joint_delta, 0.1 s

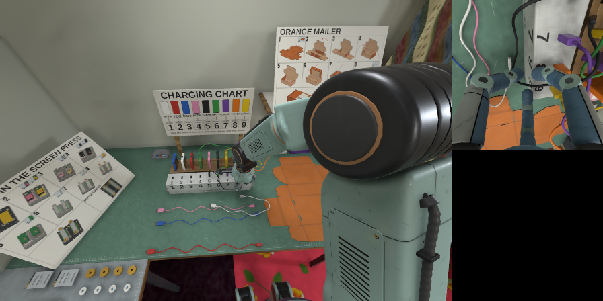R joints -13 19 117 -13 24 57, 448 93 94, 21 -1 -98, 81 -55 18, 24, tips 0 -15 146, 13 7 147, -26 15 147. Torso joints 244. Base. Camera 55 201 695, 70 -8 -71, -12 -99 0

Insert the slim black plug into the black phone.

R501502500499497500498t500502500i499500500m501499500 B500500500
